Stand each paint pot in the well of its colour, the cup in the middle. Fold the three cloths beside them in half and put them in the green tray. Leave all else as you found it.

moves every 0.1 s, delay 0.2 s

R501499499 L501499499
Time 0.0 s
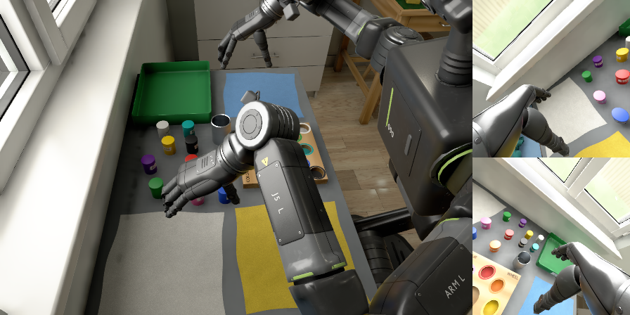C548 R509615439500600500400500498096t515488623i521606624m504606625r487607622l472604602e563598506 L488627341500600500600500502096t515512623i521394624m504394625r487393622l472396602e539604271

hold
Ri501500500r500489501l500498501
Ri502500500m501500500r500458494l502476507 L501499500
Ri502500500m502500500r502437467l506446496
Rm502500500r503450448l507439468
Rl505462455
Rl501489465
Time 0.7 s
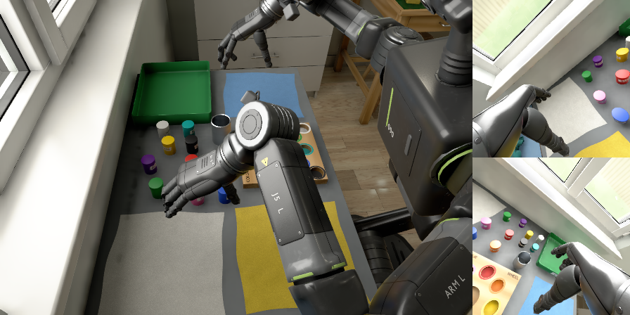C548 R509615439500600500400500498096t515488623i523605624m505606625r488550602l476562605e563598506 L488627341500600500600500502096t515512623i521394624m504394625r487393622l472396602e539604271

Rl500500486
Ri500498501r500501495l500501494
R500501496500498500500t500506501i500491501m500494500
R498504491500495500500t500511501i500486501m500488500
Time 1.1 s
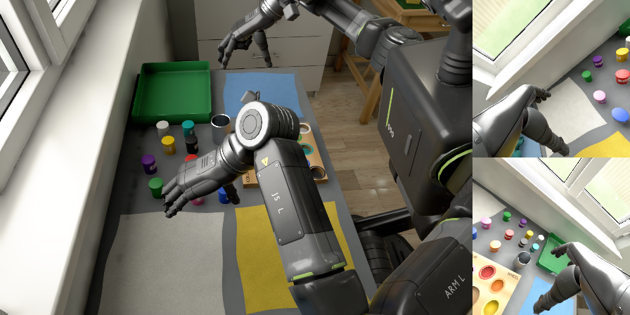C548 R509615439500600500400500498096t515488623i523605624m506606625r490540570l478538563e563598506 L488627341500600500600500502096t515512623i521394624m504394625r487393622l472396602e539604271

R496508485500491500500t500511501i501488500m500488500r500500499
R495510481500489500500t500512500i501490500m500488500
R494511478500487500500t500513500i500489500m500488500
R493512476500486500500t500512500i500496500m500489500
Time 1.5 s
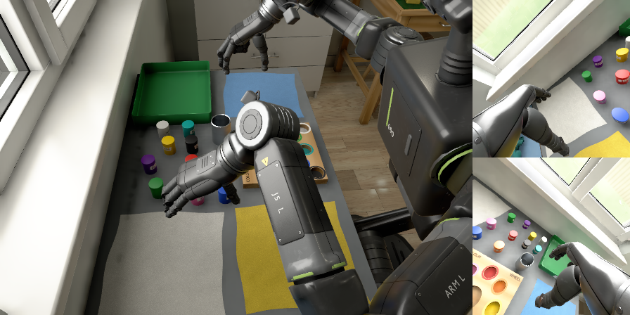C548 R508618435500600500401500489078t515499624i524591625m506594625r490540566l478539560e560600505 L488627341500600500600500502096t515512623i521394624m504394625r487393622l472396602e539604271

R492514473500485501500t500506500i500496500m500495500
R491515471500484501500t500501500i500499500
R491516470500482500500t500509499i500493499m500496499r500500498l500501498
R490517469499482500500t500501500i500499500m500498500r499500500l501500500
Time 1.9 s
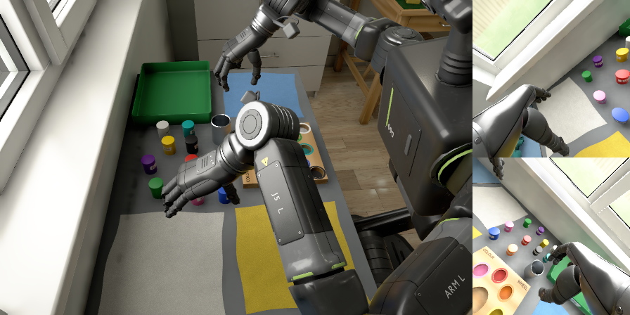C548 R505623426500600500404500472057t515511624i524584626m506583625r490540566l478539560e555602502 L488627341500600500600500502096t515512623i521394624m504394625r487393622l472396602e539604271

R490518468499481501500t500508500i500496500m500495500r500500499l501500499
R491517468499481501500t500497500i500502500m500501500r500500501l500500501e483509485
R491517469500482500500t500497500
R491517471500483500500
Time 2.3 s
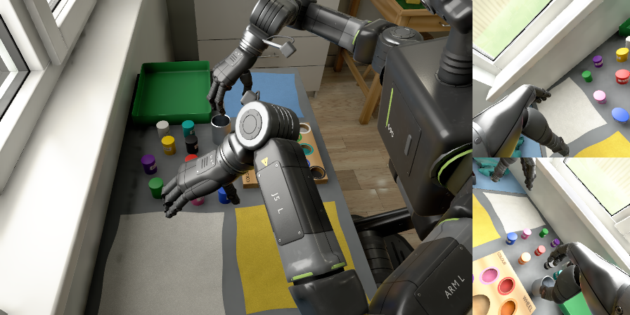C548 R500631412500600500417500445048t515517624i524579625m506579625r490540565l479539559e546607495 L488627341500600500600500502096t515512623i521394624m504394625r487393622l472396602e539604271

R492520474500483500500
R494522479499484501500
R497523485499486501500
R499523490499487500500
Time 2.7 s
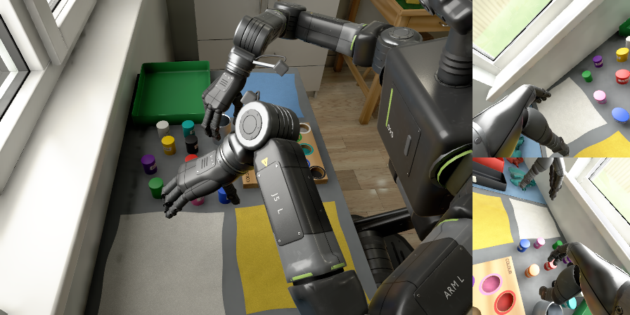C548 R496640400501600501433501425054t515513624i524581625m506582625r490540566l478539560e540612488 L488627341500600500600500502096t515512623i521394624m504394625r487393622l472396602e539604271

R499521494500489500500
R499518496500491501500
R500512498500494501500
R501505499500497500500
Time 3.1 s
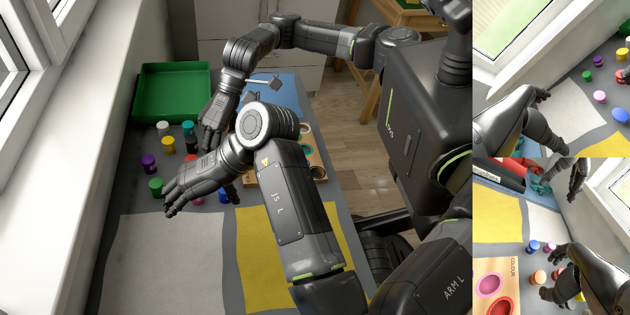C548 R495648396500600500446500416054t515513624i524581625m506582625r490540566l478539560e539617486 L488627341500600500600500502096t515512623i521394624m504394625r487393622l472396602e539604271

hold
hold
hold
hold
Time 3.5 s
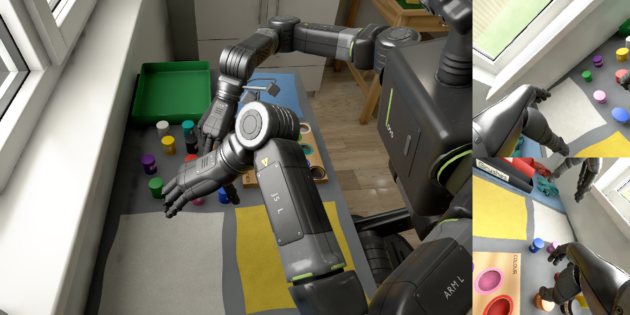C548 R495652396500600500451500413054t515513624i524581625m506582625r490540566l478539560e539618486 L488627341500600500600500502096t515512623i521394624m504394625r487393622l472396602e539604271

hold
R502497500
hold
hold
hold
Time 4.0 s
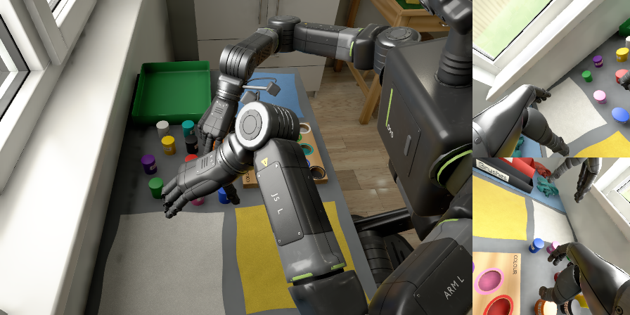C548 R495651396500600500451500413054t515513624i524581625m506582625r490540566l478539560e539618486 L488627341500600500600500502096t515512623i521394624m504394625r487393622l472396602e539604271

R489500501
R477501501
R467501501e490498487
R464501501e489497485
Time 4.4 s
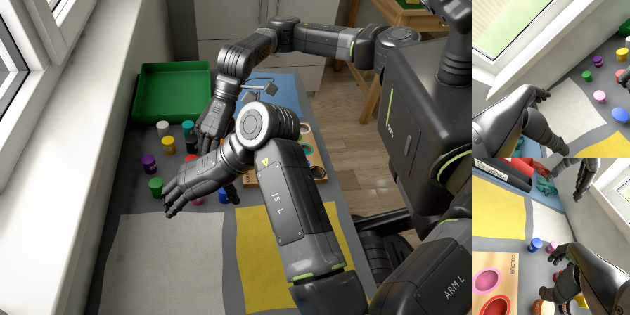C548 R490652396500600500451500413054t515513624i524581625m506582625r490540566l478539560e538618484 L488627341500600500600500502096t515512623i521394624m504394625r487393622l472396602e539604271

R466501501
R473501501
R484499501
hold
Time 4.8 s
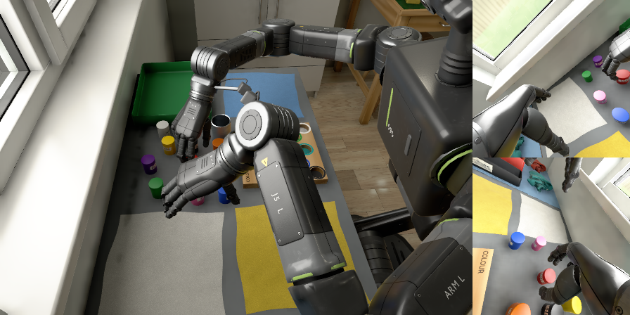C548 R476653396501600500451501413054t515513624i524581625m506582625r490540566l478539560e533618478 L488627341500600500600500502096t515512623i521394624m504394625r487393622l472396602e539604271

hold
hold
R500508500
R500517500
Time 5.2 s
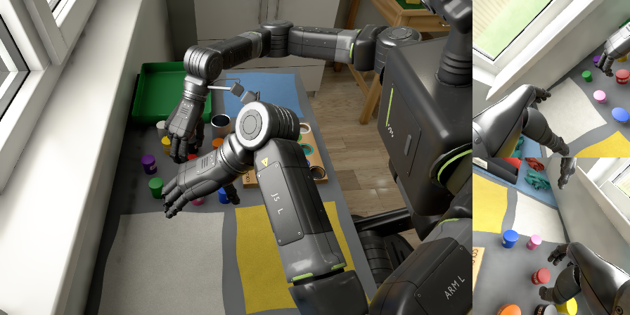C548 R475652396500600500451500413054t515513624i524581625m506582625r490540566l478539560e533618477 L488627341500600500600500502096t515512623i521394624m504394625r487393622l472396602e539604271

R500521500
R500518500
R501511499
hold
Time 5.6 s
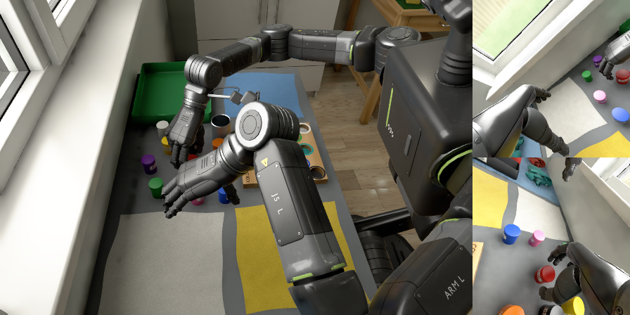C548 R474660396500600500451500413054t515513624i524581625m506582625r490540566l478539560e534621477 L488627341500600500600500502096t515512623i521394624m504394625r487393622l472396602e539604271

R501499500
hold
Rt500506500i500495500m500496500
hold
Ri500495500m500496500
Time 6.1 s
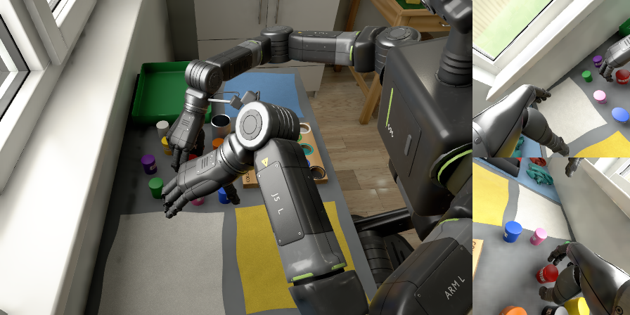C548 R474661396500600500451500413052t515513624i524580625m506581625r490540566l478539560e534622477 L488627341500600500600500502096t515512623i521394624m504394625r487393622l472396602e539604271

Rt500504500i500495500m500496500
Rt500503500i500495500m500496500
Rt500503500i500496500m500496500
Rt500504500i500496500m500496500
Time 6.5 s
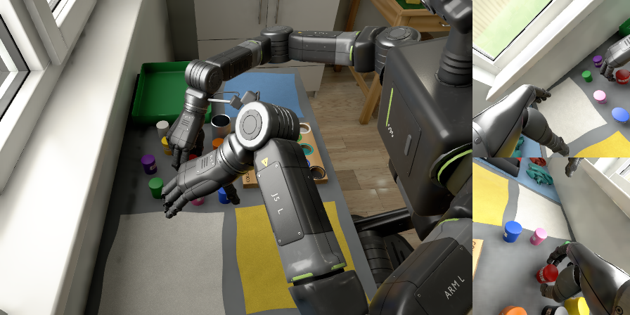C548 R474661396500600500451500413039t515520624i524573625m506575625r490540566l478539560e534622477 L488627341500600500600500502096t515512623i521394624m504394625r487393622l472396602e539604271

Ri500496500m500496500
Rt500504500i500496500m500496500
Rt500504500i500496500m500496500
Rt500501500i500501500m500496500
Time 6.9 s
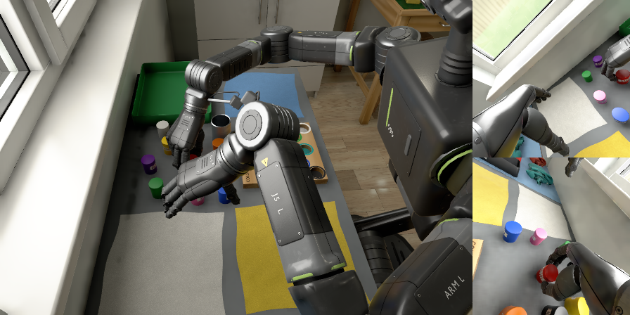C548 R474661396500600500451500413031t515523624i524569625m506570625r490540566l478539560e534622477 L488627341500600500600500502096t515512623i521394624m504394625r487393622l472396602e539604271

Ri500499500m501500500
Rt500507498i499496499m500498499r500500499l501500499
Rt501511498i499494499m500497499r500500497l501500497
Rm500496499
Rm500495499r500500497l501500497
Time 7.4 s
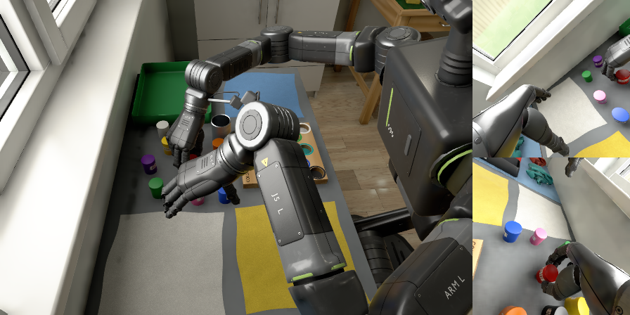C548 R474661396500600500451500413029t515525624i524568625m506569625r490540566l479539559e534622477 L488627341500600500600500502096t515512623i521394624m504394625r487393622l472396602e539604271

Ri499494499r500500497l501500498
Rt501510498r500500497l501500498
Rm500495498r500500497l500500498
R501495500t501511497r500500497l500500498
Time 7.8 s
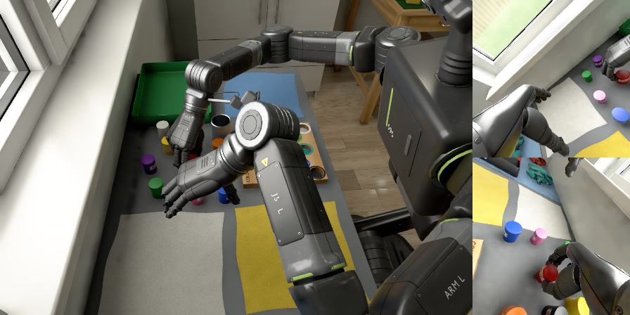C548 R474661396500600500451500413028t515525624i524568626m506569625r490540561l479539555e534622477 L488627341500600500600500502096t515512623i521394624m504394625r487393622l472396602e539604271

R501488500l500500498
R501479500r500501497l500501498
R502474500
R507473501
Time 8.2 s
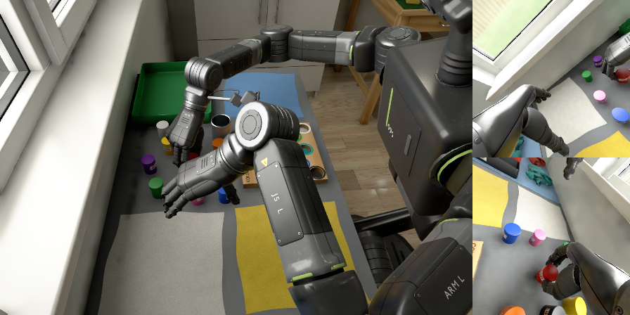C548 R474657396500600500451500413028t515525624i524568626m506568625r490540558l479540553e533620477 L488627341500600500600500502096t515512623i521394624m504394625r487393622l472396602e539604271

R514474504e503487509
R524479508i499494498r499501499l500501499e508489516
R532489511e514495521
R537496511t501512497i499493498m500494498r500502499l500501499e518500523
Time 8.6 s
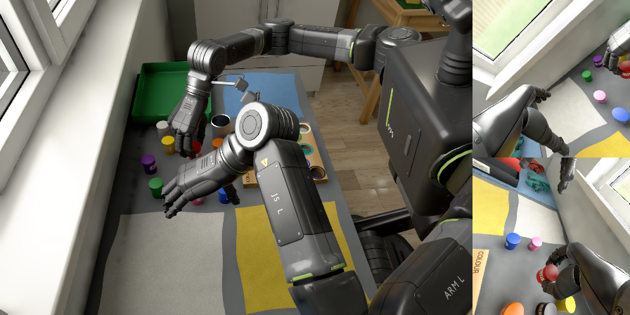C548 R478648397500600500451500413028t515526624i524568626m506569625r490541557l479540552e534617479 L488627341500600500600500502096t515512623i521394624m504394625r487393622l472396602e539604271

R539498511t501513497e519500523
R539499511
R539500512
R537499511
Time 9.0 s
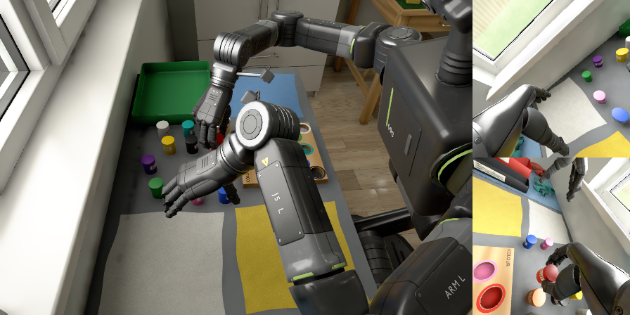C548 R495647402500600500451500413027t515525624i524568625m506568625r490543556l478542551e543615491 L488627341500600500600500502096t515512623i521394624m504394625r487393622l472396602e539604271

R536500511
R531502509
R526507507
R518513505
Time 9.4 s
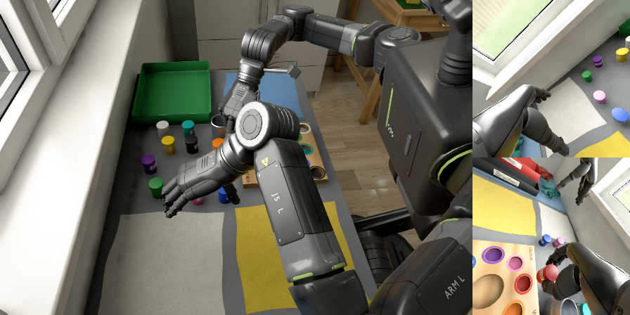C548 R510647407499600500451500413027t515525624i524568625m506568625r490543556l478542551e551615498 L488627341500600500600500502096t515512623i521394624m504394625r487393622l472396602e539604271

R510517503
R504513501
R501506500
hold
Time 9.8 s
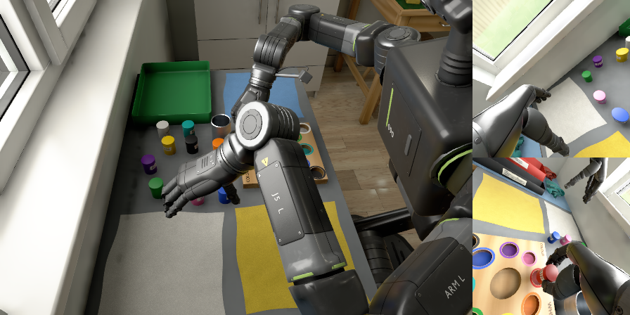C548 R514653408500600500451500413027t515525624i524568625m506568625r490543556l478542551e555617501 L488627341500600500600500502096t515512623i521394624m504394625r487393622l472396602e539604271

hold
hold
R501501499
R502503499
R502505500
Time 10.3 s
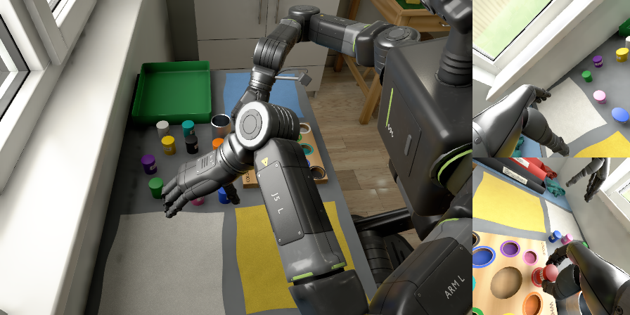C548 R514654408500600500451500413027t515525624i524568625m506568625r490543556l478542551e555618501 L488627341500600500600500502096t515512623i521394624m504394625r487393622l472396602e539604271

R501506500
R501507500
R501507500
R501506500
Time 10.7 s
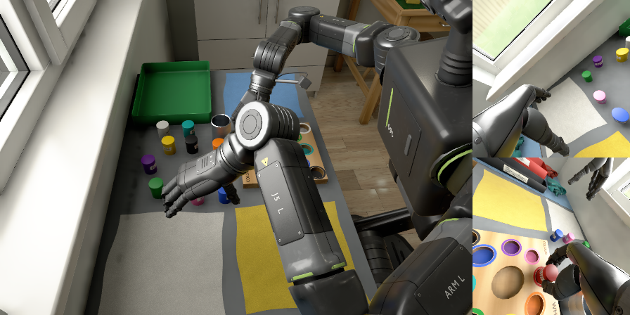C548 R515657408500600500451500413027t515526624i524568625m506568625r490543556l478542551e556619501 L488627341500600500600500502096t515512623i521394624m504394625r487393622l472396602e539604271

R501505500
R501504500
R500502500
R501501500
